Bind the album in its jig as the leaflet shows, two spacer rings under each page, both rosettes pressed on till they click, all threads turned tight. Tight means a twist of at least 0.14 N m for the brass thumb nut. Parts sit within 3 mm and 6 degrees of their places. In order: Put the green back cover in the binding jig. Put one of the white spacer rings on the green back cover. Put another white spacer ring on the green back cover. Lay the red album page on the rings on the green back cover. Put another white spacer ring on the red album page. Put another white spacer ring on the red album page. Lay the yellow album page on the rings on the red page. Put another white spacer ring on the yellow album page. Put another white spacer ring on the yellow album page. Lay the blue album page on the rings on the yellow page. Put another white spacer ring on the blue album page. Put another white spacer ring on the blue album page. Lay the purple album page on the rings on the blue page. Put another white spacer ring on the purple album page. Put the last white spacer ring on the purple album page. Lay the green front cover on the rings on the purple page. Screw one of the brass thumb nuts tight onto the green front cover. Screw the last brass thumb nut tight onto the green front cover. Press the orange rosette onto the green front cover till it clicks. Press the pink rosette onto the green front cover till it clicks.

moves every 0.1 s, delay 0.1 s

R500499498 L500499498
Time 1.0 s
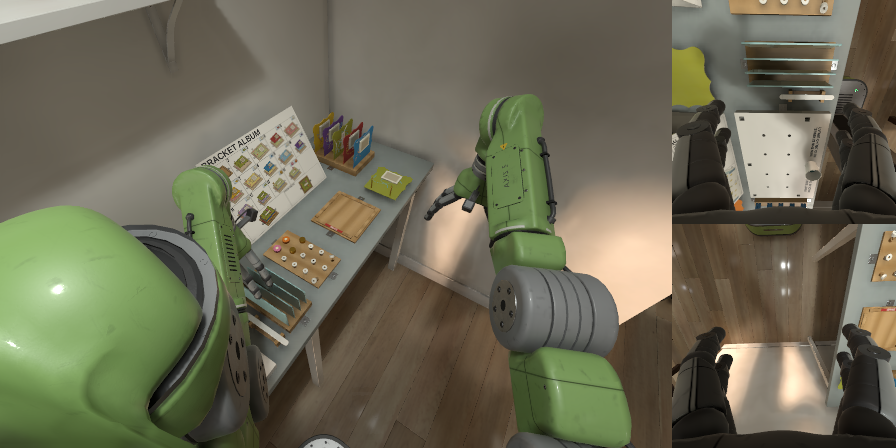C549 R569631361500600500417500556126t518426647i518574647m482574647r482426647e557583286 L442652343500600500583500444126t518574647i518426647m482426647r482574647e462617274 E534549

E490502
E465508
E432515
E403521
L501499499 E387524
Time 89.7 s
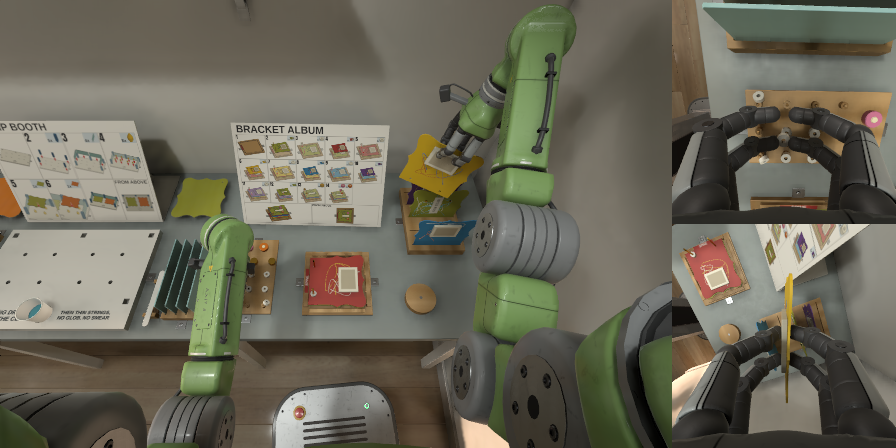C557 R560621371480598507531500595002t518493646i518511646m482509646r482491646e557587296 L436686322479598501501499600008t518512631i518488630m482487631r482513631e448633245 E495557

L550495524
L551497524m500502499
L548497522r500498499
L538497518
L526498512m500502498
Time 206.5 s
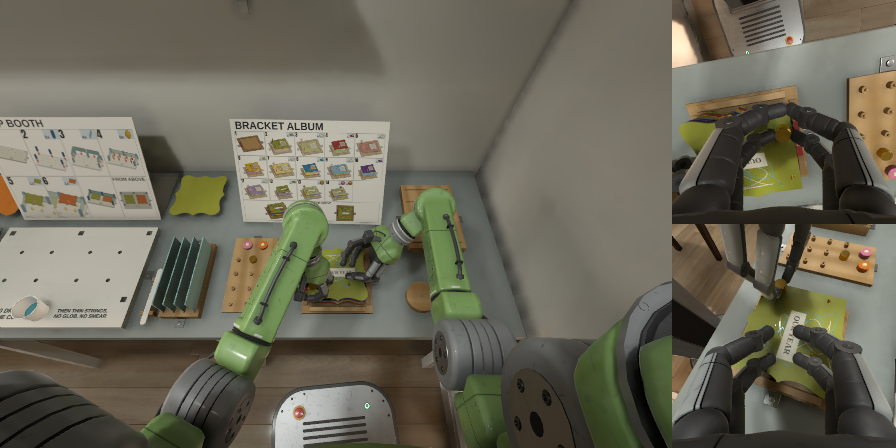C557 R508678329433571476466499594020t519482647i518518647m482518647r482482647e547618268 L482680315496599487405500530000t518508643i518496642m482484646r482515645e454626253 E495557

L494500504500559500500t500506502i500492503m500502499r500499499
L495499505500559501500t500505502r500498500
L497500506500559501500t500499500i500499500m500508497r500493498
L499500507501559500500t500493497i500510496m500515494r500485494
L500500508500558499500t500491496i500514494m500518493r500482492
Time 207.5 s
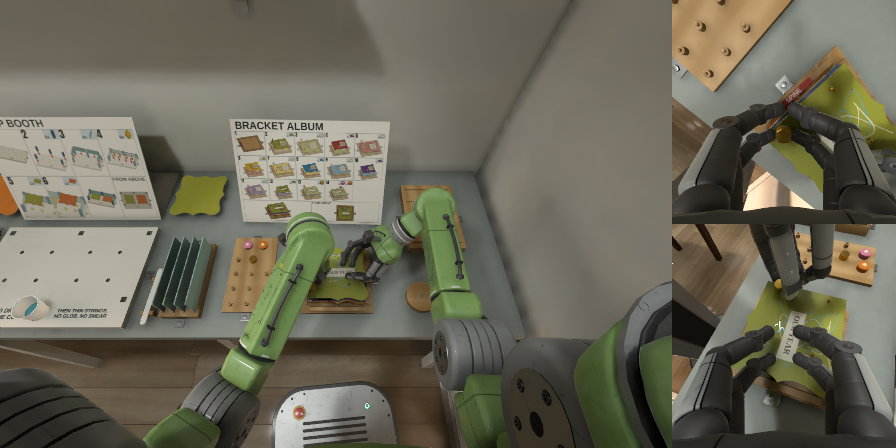C557 R508678329433571477466499594020t519482647i518518647m482518647r482482646e547618268 L480680322491599511574500567007t518514644i518490643m482483646r482517646e453639249 E495557

Rr500492503 Lr500504501
Lm500499500
Rm500506501
L500500499500496500500
L498499497500476500500
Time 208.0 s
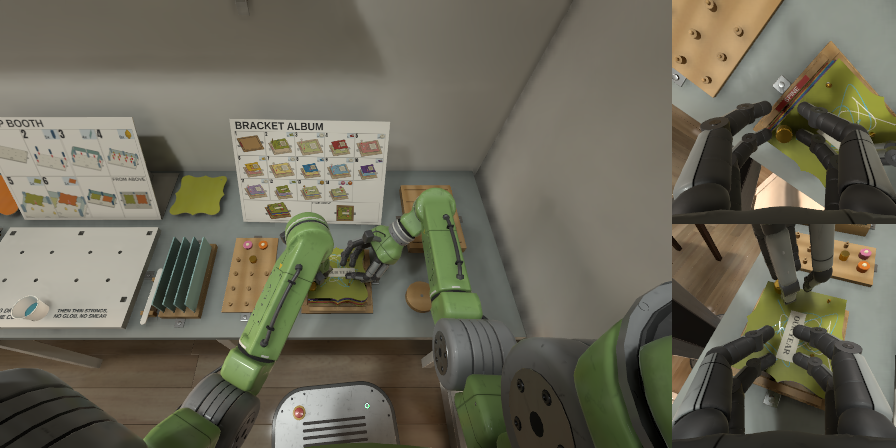C557 R508678329433571477466499594020t519482647i518518647m482518646r482482646e547618268 L480680322491599511576500565028t518522646i518478646m482478646r482523647e453639249 E495557

L496498495500454500500
L497499494500443500500
Rm500504502 L498499493500441500500e503489507
L499500492500441500500
Rm500503502 L501500493500441500500
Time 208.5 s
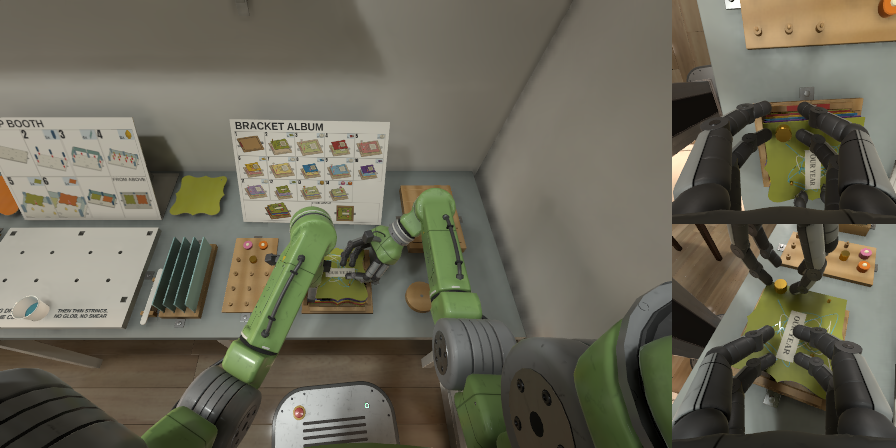C557 R508679329433571476466499594020t519482647i518518647m482519647r482482647e547619268 L479680319486599500497500600028t518522646i518478646m482478646r482523647e454635252 E495557

L503500493500441500500
L505499493500441500500
L506500494500441500500
L506500496500441500500
Rr500493502 L507500498500441500500
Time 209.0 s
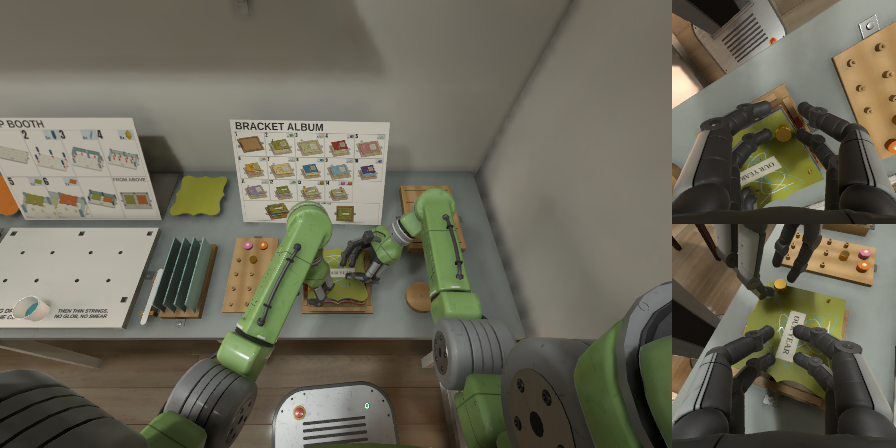C557 R508679329433571477466499594020t519482647i518518647m482519647r482481647e547619268 L481680315494599488409500541028t518522646i518478646m482478646r482523647e454627253 E495557

Rm500503501 L507500499500441500500e497494498
L507500501500441499500
L507499503500441499500
L506499504500442500500
Rr500494502 L505500505500442500500
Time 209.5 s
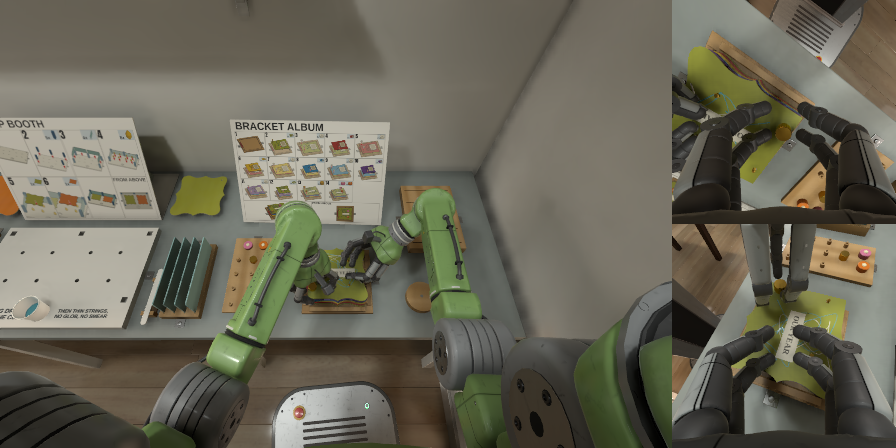C557 R508679329433571477466499594020t519482647i518518647m482519647r482481647e547619268 L486680316509599489423500436028t518522646i518478646m482478646r482523647e453623251 E495557

L504500506500441500500
L502500507500441500500
L500500507501442500500e497499490
L499499507501442500500e497500490
L497500506501441500500
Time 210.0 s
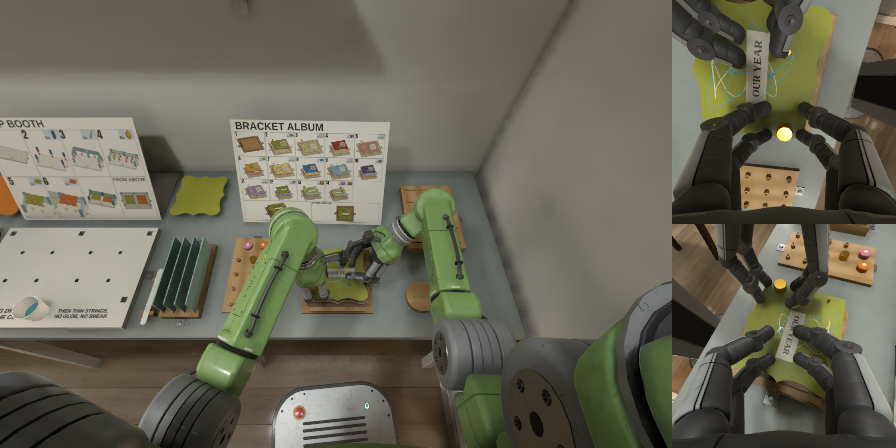C557 R508678329433571477466499594020t519482647i518518647m482519647r482481647e547619268 L487680320513599503522500402028t518522646i518478646m482478646r482523647e451620247 E495557

Rm500502500 L496500506501441500500
L495501505500442500500e499501496
Rr500495502 L494501504500441500500t500498500i500502500m500502500r500496499e500502498
Rm500502501 L493501502500441500500t500496500i500504500m500504500r500494499e501499500
L493501501501445500500t500496500m500504500e501500501
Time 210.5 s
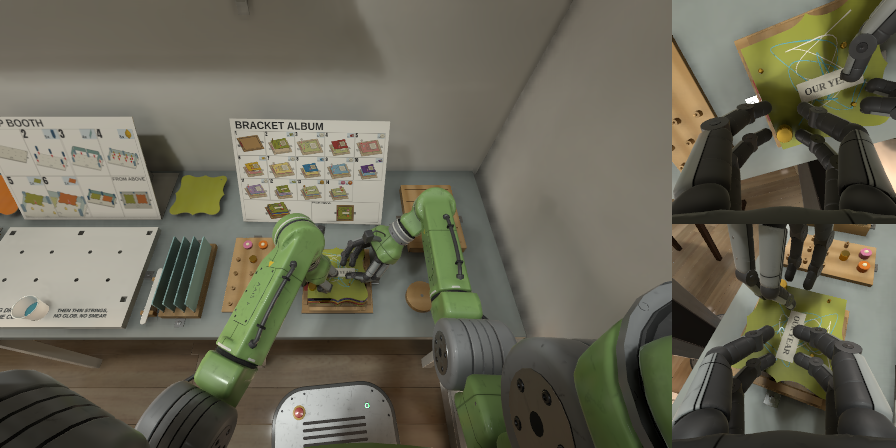C557 R508679329433571477466499594020t519482647i518518647m482519646r482482646e547619268 L484680323502599513599500487024t518520646i518480646m482479646r482520646e451619245 E495557

Rm500501501 L495501500501466500500t500496500i500504500m500504500r500495500e501503501
L498500499500488500500t500496500i500504500m500504500r500496500e501502501
Lm500504500r500501500
L500501500t500498499i500503499m500504498r500495498
Lt500494497i500509496m500511495r500488495
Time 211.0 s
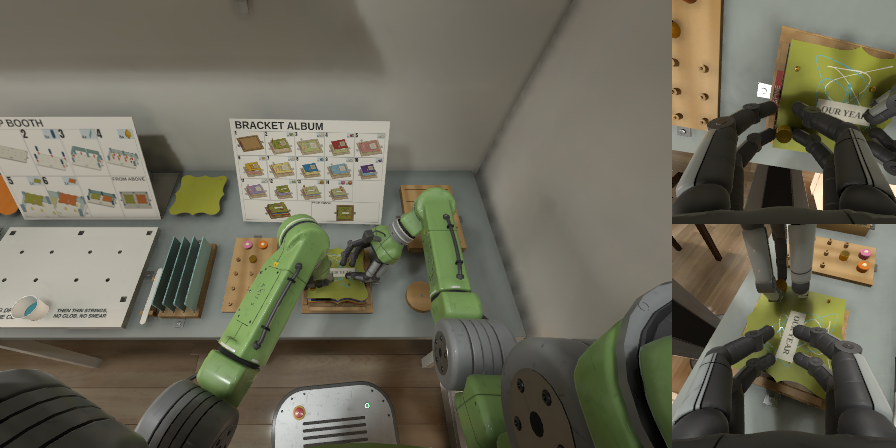C557 R508678329433571477466499594020t519482647i518518647m482519647r482481647e547618268 L482680323498599514598500518014t518515646i518485646m482483647r482518647e451619245 E495557

Rm500501501 L501500500500511500500t500490495i500515493m500517492r500481492
L504500500500534500500t500491496i500514494m500518492r500481492
L507500499500552500500i500508497m500517493
Rr500496502 L507500497500558500500t500499500i500502500m500514495r500484495
L506500495500559500500t500506502i500492503m500504499r500495499
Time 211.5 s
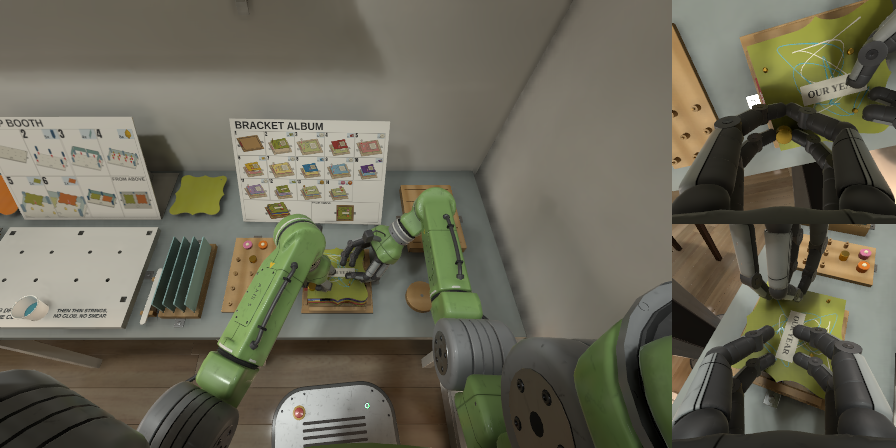C557 R508678329433571477466499594020t519482647i518518647m482518647r482481647e547618268 L485680323505599513593500463000t518508643i518495641m482485645r482516645e451620245 E495557

L505500494500559500500t500507503i500491504m500502500r500497500
L503500493500559500500t500504501i500494502m500505498r500494498
L502500493500559500500t500496498i500505497m500513495r500487495
Rm500501500 L501501493500559500500t500490496i500513494m500518492r500481492
L499500492500559500500t500492497
